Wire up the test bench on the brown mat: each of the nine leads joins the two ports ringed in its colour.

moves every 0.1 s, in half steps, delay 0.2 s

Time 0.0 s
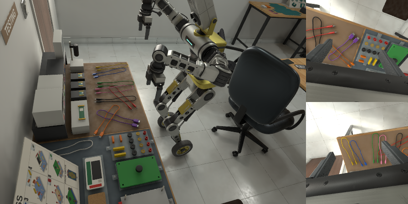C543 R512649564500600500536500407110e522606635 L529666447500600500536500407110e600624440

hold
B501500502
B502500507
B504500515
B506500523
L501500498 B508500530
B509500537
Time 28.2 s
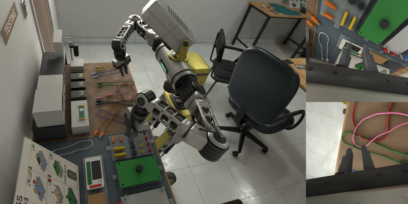C543 R488704525523597504434519427021e494643593 L505681385478597486554500416026e577637353

R457512420501454518500
R459512418499454518500
R459514420497454518500
R457514420495454518500
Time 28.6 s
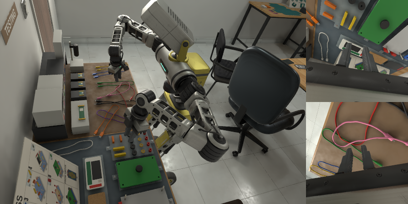C543 R478705508507599512463514408021e474641570 L505681385478597486554500416026e577637353

R457512420493454518500
R457512420491454518500
R457512422491456516500e482498445
R459512426491458514500
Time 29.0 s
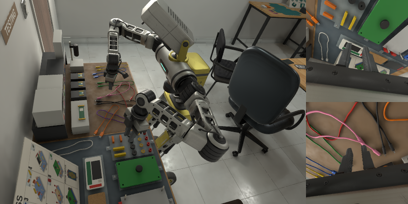C543 R470708492493599509491508401021e469641559 L505681385478597486554500416026e577637353

R463512431491462514500
R474510449490470510500
R483504467492482506500
R491500484496492502500
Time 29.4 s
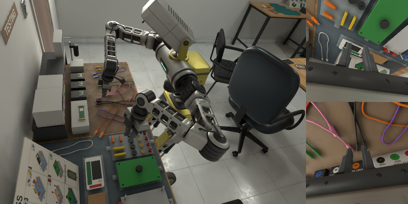C543 R462710476481598499521503402021e466642548 L505681385478597486554500416026e577636353

hold
hold
hold
R494514500500500500495
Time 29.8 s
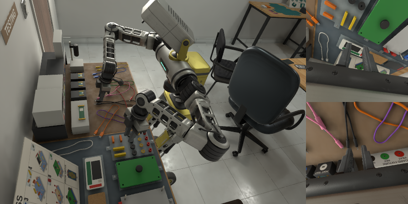C543 R460711472479597494529500404021e465642546 L505681385478597486554500416026e577636353

R490528498
R488542498500502500500
R488548498
R492544500
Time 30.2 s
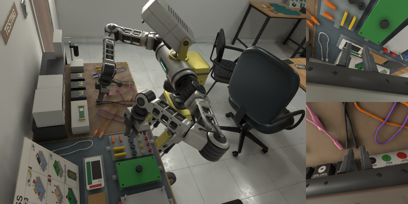C543 R458715472479597494529500404016e465644546 L505681385478597486554500416026e577636353

R496532500
R500516500
hold
hold
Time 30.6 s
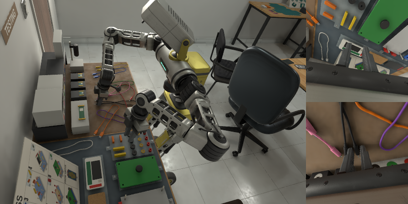C543 R457723472478597494529500404016e465649544 L505681385478597486554500416026e577636353

R500500500
R500500500500500500484
hold
hold
hold
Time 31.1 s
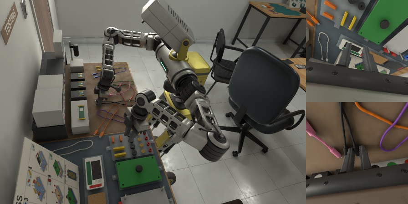C543 R457723472478597494529500404009e465649544 L505681385478597486554500416026e577636353

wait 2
R498488494
R495478486
R489478466
R480488451
R478494451
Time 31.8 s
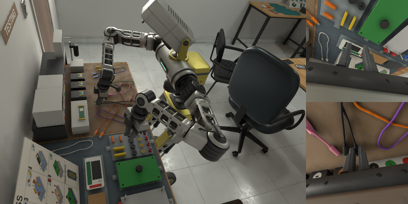C543 R456721470478597494529500404009e465648543 L505681385478597486554500416026e577636353

R481498465
R487498482
hold
hold
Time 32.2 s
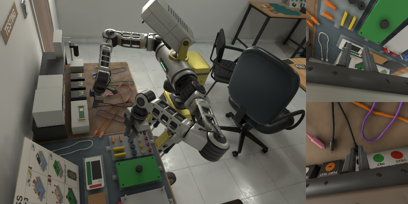C543 R452719461479597494528500404009e464648535 L505681385478597486554500416026e577636353

hold
R498500500
R494502500
R490502500
R488502498
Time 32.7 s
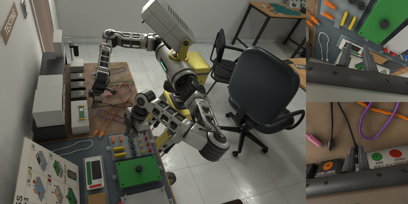C543 R452719461478597494529500404009e464648534 L505681385478597486554500416026e577636353

R488500496
R488500496
R482500495498500500500
R484502497
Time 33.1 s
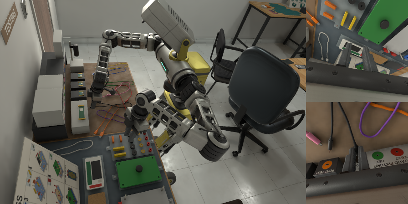C543 R450719460479598494529500404009e464648534 L505681385478597486554500416026e577636353

R484500497
R480502495
R476502493
R472502493
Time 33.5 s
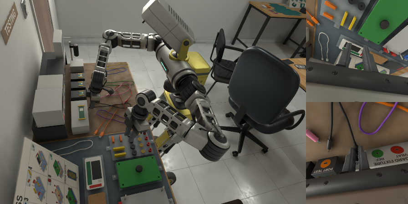C543 R448719460480598494529499404009e464648533 L506681385478597486554500416026e577636353

R498502500500500502500
R500504500498500504500
hold
hold
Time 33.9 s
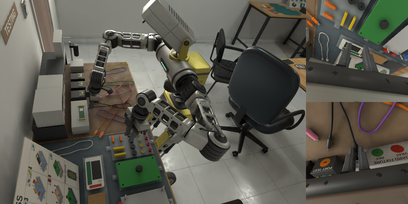C543 R448719460482598494529500404009e464648533 L506681385478597486554500416026e577636353

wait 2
R498504500500500502500
R494504498498500504500
R490504498
R486504497
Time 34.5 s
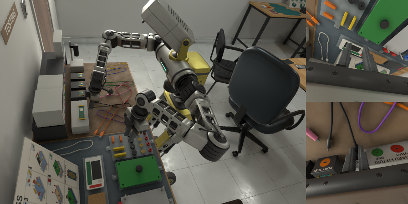C543 R448719460480598494529500404009e464648533 L505681385478597486554500416026e577636353

R482504495
R478504493
R472504493
R468504491
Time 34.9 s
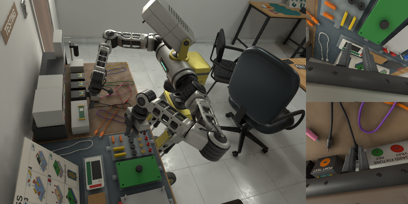C543 R448719460481598494529500404008e464648533 L506681385478597486554500416026e577636353

R464504489
R462504490
R470504491
hold
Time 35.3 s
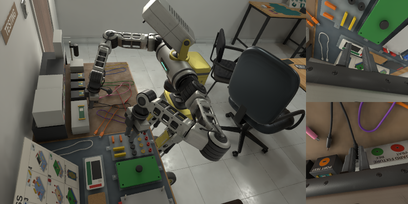C543 R446719459481598494529500404009e464649532 L506681385478597486554500416026e577636353

hold
R496504498500500500500
hold
hold
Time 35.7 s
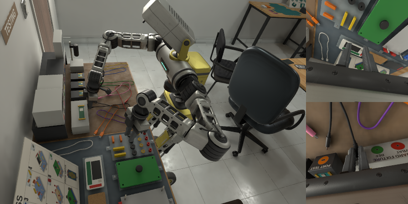C543 R446719459482598495529500404008e464649532 L506681385478597486554500416026e577636353

R496504498
hold
R500500500500500500500
hold
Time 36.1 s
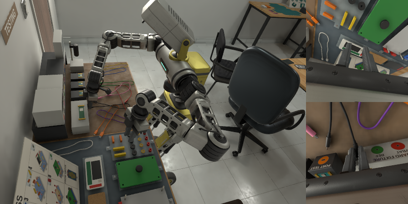C543 R446719459482598495529500404008e464648532 L505681385478597486554500416026e577636353

hold
hold
R500502500500500500513
hold
hold
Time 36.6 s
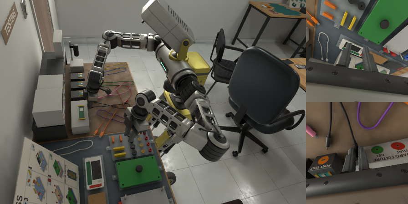C543 R446719459482598495529500404008e464648532 L505681385478597486554500416026e577636353

R500500500
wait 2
R492486498496502506500
R488470496496504508500
R492448498496514510500
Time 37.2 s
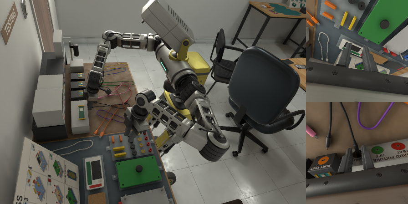C543 R446719459482598495529500404021e464648532 L505681385478597486554500416026e577636353

R496432504496528512500
R497448520497540514500
R499478538497548514500
R506506554498552512500
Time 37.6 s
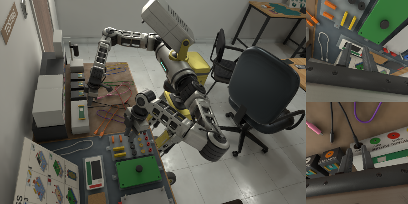C543 R446709461474597497511500401021e464643534 L505681385478597486554500416026e577636353

R506516558500550512500
R506516546502540508500
R505512528502526506500
R503506514
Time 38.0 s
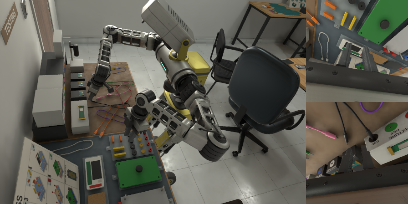C543 R447710471467594506480499402021e464643538 L505681385478597486554500416026e577636353

hold
hold
hold
hold
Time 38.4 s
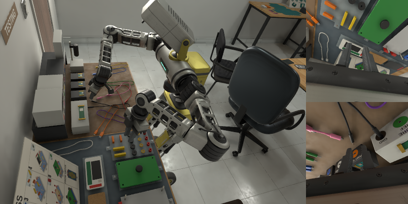C543 R447711473466594509472500404021e464644539 L505681385478597486554500416026e577636353

hold
R498500498
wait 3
R504512506500502498497
R508524510498504496500
R510538512498506494500
